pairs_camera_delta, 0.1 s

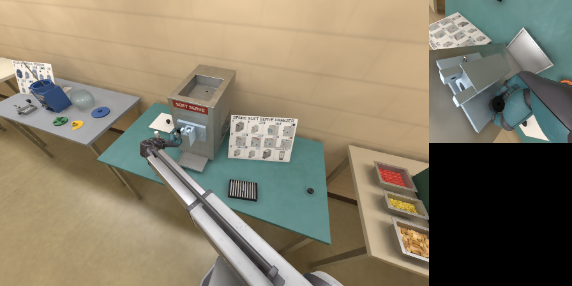R -205 -64 984, 29 -80 53, 38 60 70, 31, tips 15 23 122, 24 70 123, 6 69 123, -8 32 78, -18 32 70. Base. Head 21 48. Camera 961, 0 -66 -75

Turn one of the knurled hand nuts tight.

position x=+0 y=+0 z=+1 rotation rx=+1.5 ry=-3.7 rz=+3.3 grip=-2 thumb thumb_x=+0 thumb_y=-1 thumb_z=+0 index index_x=+0 index_y=-4 index_z=+0 middle middle_x=+1 middle_y=-4 middle_z=+0 ring ring_x=+0 ring_y=+0 ring_z=-1 little little_x=+0 little_y=+0 little_z=+0
